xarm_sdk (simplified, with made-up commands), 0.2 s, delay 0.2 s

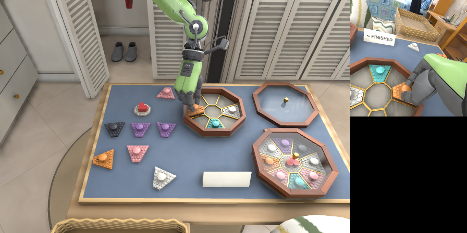R 278 -424 58, 17 11 -98, 43 -90 -2, 7, tips 16 30 124, 16 60 126, 7 45 63, -10 43 56. Base. Camera 668 -780 604, -53 39 -75, 58 81 1
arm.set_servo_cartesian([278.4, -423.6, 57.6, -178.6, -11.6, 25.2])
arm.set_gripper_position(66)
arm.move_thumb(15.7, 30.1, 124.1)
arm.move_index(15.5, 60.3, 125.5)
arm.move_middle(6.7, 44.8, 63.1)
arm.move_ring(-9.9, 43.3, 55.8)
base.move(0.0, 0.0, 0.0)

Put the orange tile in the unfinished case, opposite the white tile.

arm.set_servo_cartesian([278.9, -424.2, 53.0, -178.6, -11.4, 25.7])
arm.set_gripper_position(0)
arm.move_thumb(17.0, 41.3, 121.0)
arm.move_index(17.4, 48.5, 121.6)
arm.move_middle(6.6, 44.9, 63.1)
arm.move_ring(-9.9, 43.4, 55.9)
